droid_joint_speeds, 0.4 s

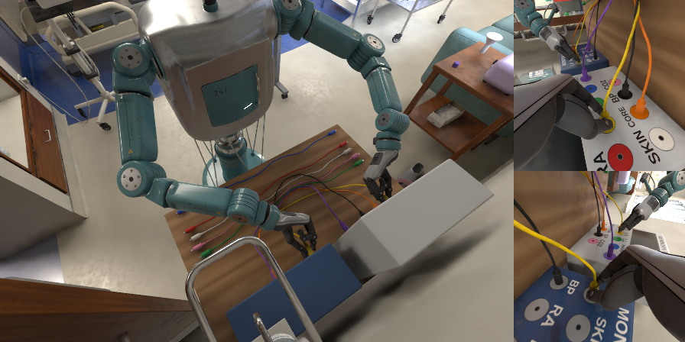R joints 65 28 -65 83 53 -31 -58, 667 -64 920, 82 1 -58, 0 100 0, 2, tips 17 36 124, 16 59 126, 6 45 63. L joints 67 48 -69 82 97 -25 -97, 666 222 920, 82 -1 -58, 1 100 0, 2, tips 17 -35 124, 16 -58 126, 6 -45 63. Torso joints 286. Base. Camera 728 -239 1582, -45 24 -86, 51 86 -3

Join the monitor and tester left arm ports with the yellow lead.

[-0.03, 0.03, 0.03, 0.13, -0.10, -0.07, 0.11, 0.94, -0.002, -0.026, 0.006, -0.003, 0.030, 0.007, 0.000, 0.000, 0.000, 0.04, 0.07, -0.07, 0.13, -0.10, 0.05, 0.17, 0.93, 0.000, 0.027, 0.006, -0.003, -0.029, 0.007, 0.000, 0.000, 0.000, 0.001, 0.000, 0.000, 0.000]
